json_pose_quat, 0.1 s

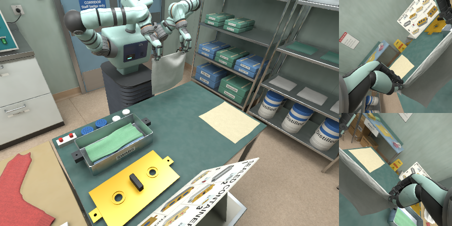R 488 -98 1140, 1 0 -100, 100 0 1, 0, tips 13 35 103, 19 45 105, 4 44 104. L 488 96 1140, 1 1 -100, -100 0 -1, 0, tips 11 -34 104, 20 -40 105, 3 -44 105. Base. Camera 1172 -620 1517, -56 52 -65, 64 76 6
{"right": {"position": [0.488, -0.098, 1.140], "rotation": [0.005, 0.706, 0.708, 0.006], "gripper": 0.000, "thumb": [0.013, 0.035, 0.103], "index": [0.019, 0.045, 0.105], "middle": [0.004, 0.044, 0.104]}, "left": {"position": [0.488, 0.096, 1.140], "rotation": [0.007, -0.708, 0.707, -0.002], "gripper": 0.000, "thumb": [0.011, -0.034, 0.104], "index": [0.020, -0.040, 0.105], "middle": [0.003, -0.044, 0.105]}, "base": [0.000, 0.000, 0.000]}

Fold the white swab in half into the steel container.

{"right": {"position": [0.486, -0.124, 1.144], "rotation": [0.005, 0.706, 0.708, 0.004], "thumb": [0.015, 0.046, 0.099], "index": [0.017, 0.036, 0.101], "middle": [0.004, 0.041, 0.102]}, "left": {"position": [0.486, 0.069, 1.143], "thumb": [0.014, -0.049, 0.098], "index": [0.016, -0.029, 0.100], "middle": [0.004, -0.038, 0.103]}}
